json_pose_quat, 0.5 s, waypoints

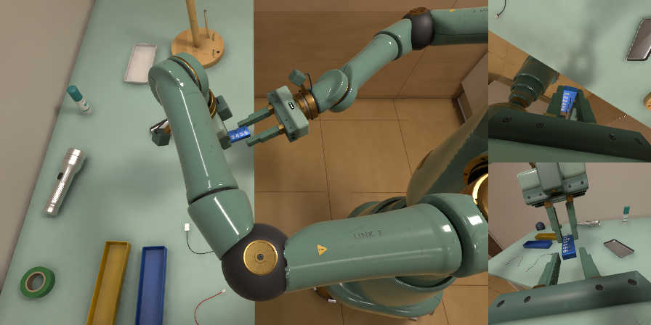R 485 259 138, 44 88 -20, 90 -44 1, 36. L 510 310 152, -12 -26 -96, 89 -45 1, 23. Camera 232 554 748, 31 -34 -89, -75 -66 -1
{"right": {"position": [0.485, 0.259, 0.138], "rotation": [0.331, -0.657, -0.410, -0.538], "gripper": 0.036}, "left": {"position": [0.510, 0.310, 0.152], "rotation": [0.079, 0.843, 0.519, -0.120], "gripper": 0.023}}

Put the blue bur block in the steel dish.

{"right": {"position": [0.459, 0.208, 0.149], "rotation": [0.330, -0.657, -0.411, -0.539]}, "left": {"position": [0.526, 0.326, 0.156], "rotation": [0.070, 0.878, 0.455, -0.129], "gripper": 0.000}}
